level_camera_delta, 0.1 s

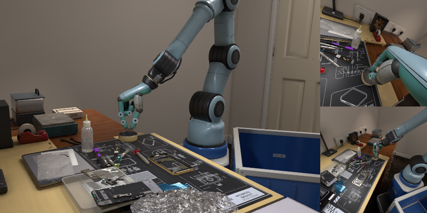R -111 299 1079, -4 99 -11, -100 -3 5, 0, tips 18 43 148, 19 66 150, 8 53 79, -12 50 70, -26 48 64. Camera 361, 0 21 98, 100 -2 0

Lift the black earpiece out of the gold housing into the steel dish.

R495525507501501501500t501507498i501493498m500500500r500500500l500500500
